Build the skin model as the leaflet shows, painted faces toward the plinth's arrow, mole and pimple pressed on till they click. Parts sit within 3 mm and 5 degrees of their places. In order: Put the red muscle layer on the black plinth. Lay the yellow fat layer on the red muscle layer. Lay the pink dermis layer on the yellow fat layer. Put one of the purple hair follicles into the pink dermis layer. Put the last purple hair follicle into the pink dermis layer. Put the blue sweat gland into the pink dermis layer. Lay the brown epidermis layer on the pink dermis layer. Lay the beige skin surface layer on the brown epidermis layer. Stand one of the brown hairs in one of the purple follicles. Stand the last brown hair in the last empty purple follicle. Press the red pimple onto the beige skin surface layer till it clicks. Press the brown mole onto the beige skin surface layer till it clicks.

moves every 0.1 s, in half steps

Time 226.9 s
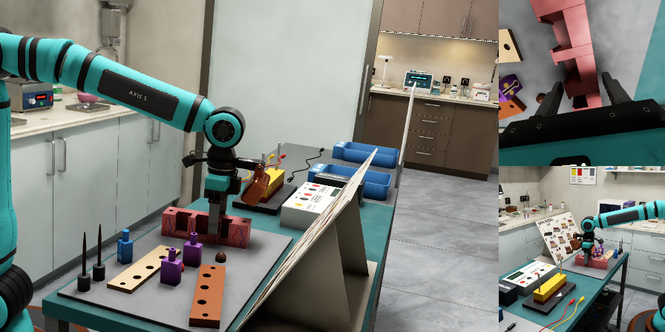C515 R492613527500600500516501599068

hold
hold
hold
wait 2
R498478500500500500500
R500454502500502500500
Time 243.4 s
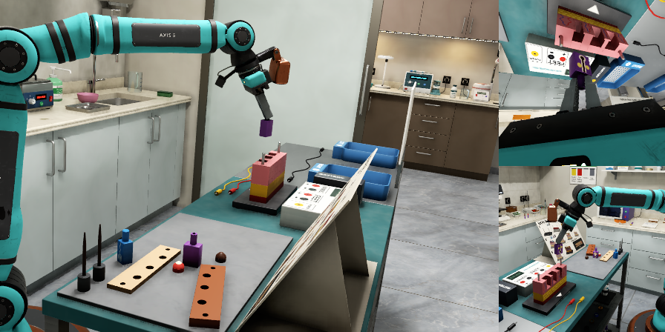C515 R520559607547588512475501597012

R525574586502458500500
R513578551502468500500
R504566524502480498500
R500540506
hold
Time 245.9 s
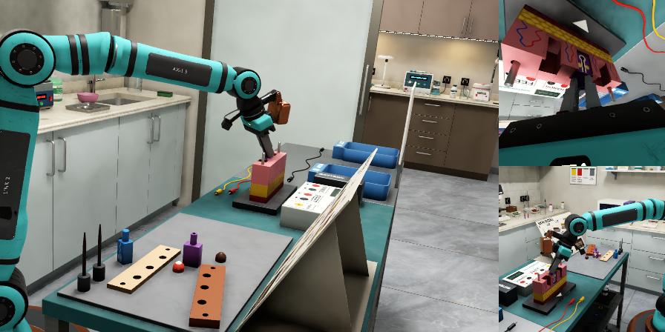C515 R524589618543588522455500589012

hold
hold
R498498500500500500514
R498498500500500500513
hold
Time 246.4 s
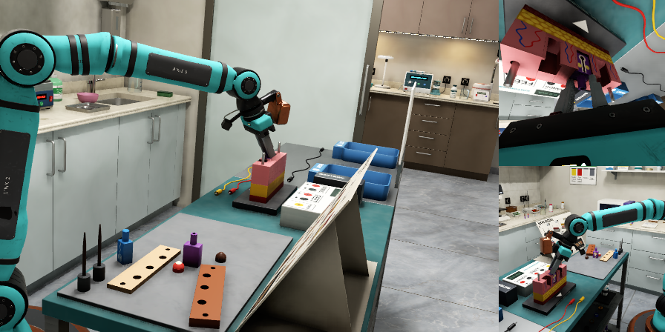C515 R524589619543588522455500589025

hold
R496484498
R496460498
R491440479500506500500
R481432447500514500500
R470442410500522498506
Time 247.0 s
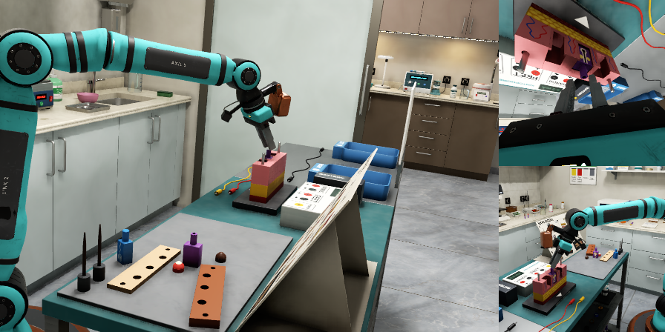C515 R523582616543588521457500590025

R461460383500526498500
R458482371500526500500
R456496367500524500500
R455504365500524500500
R453506365498522500500
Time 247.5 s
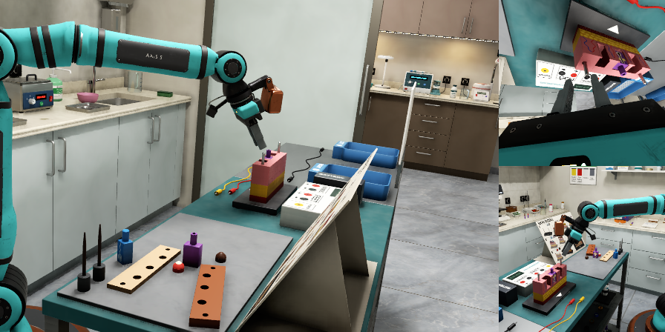C515 R515577589547587513474499597031

R453508365498522500500
R455508365498522500500
R455508363498524500500
R455508363498524500500
R455508365498524500500
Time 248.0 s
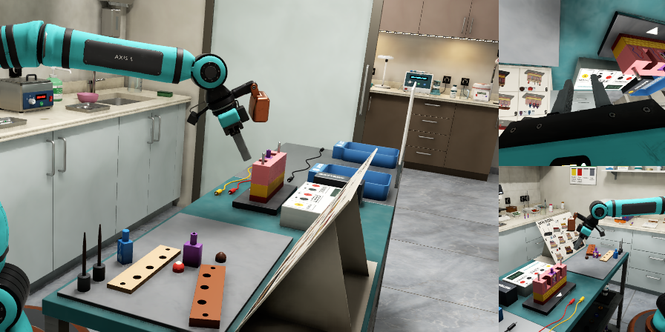C515 R505580561548587505490499600031

R455508365498524500500
R455508365498524500500
R455508363498522500500
R455508363498522500500
R455510365498522500500
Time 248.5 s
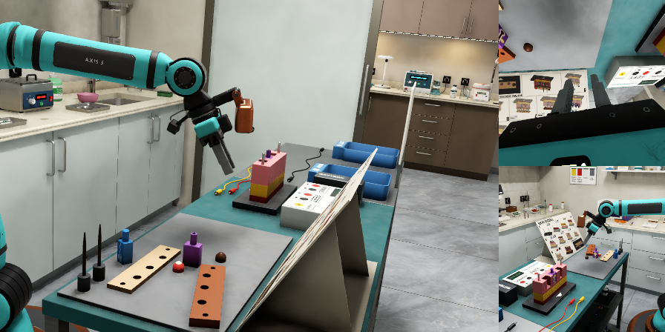C515 R496581532549587497507499600031

R455510365498524500500
R453510365498524500500
R453516365498524500500
R454522369498524500500
R461526385498524500500
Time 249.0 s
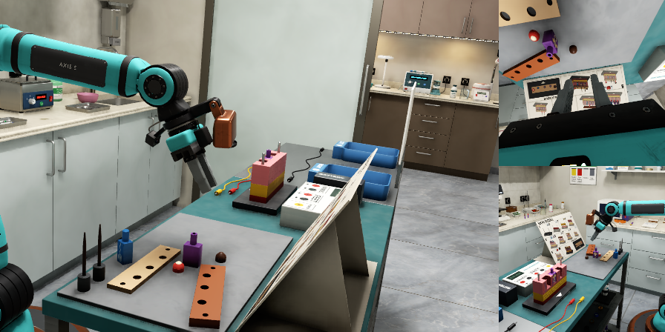C515 R487585504548587489524499597031

R470532412498520502500
R481526445498514502500
R490516473
R495506490
hold
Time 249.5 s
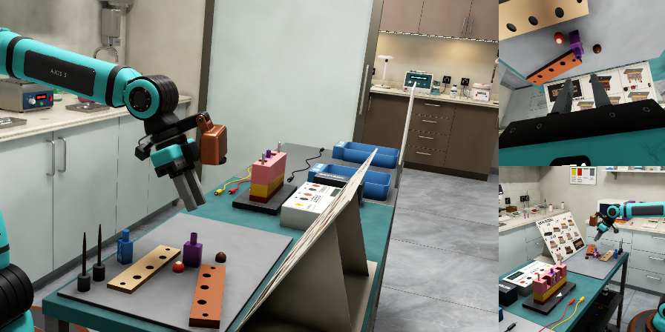C515 R483590492546588484533500595031

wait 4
R498498502
hold
R500500502
hold
hold
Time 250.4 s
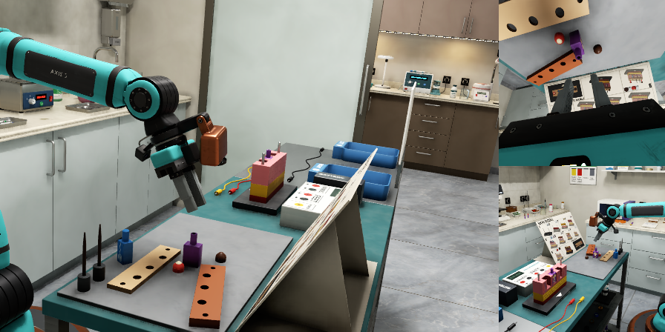C515 R483590491546588484533500594031

R498498502
hold
R498500502
R498518500500500498500
R498540500
R498566500
R498580500
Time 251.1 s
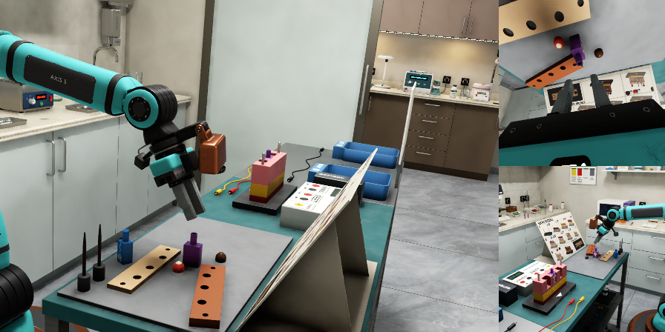C515 R483596492546587484533500594031

R498574500
R498558502
R498532502
hold
hold
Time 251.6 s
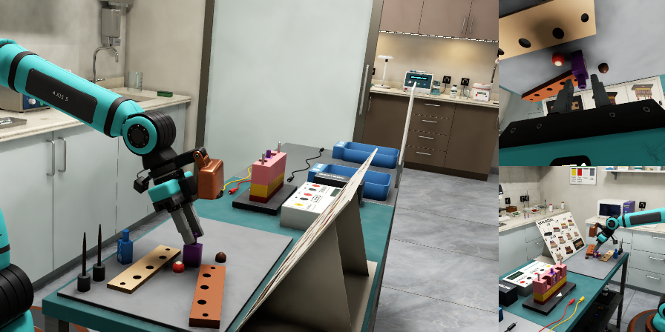C515 R483607492546587484533500594031

R498500500500500500469
hold
hold
hold
R498494502
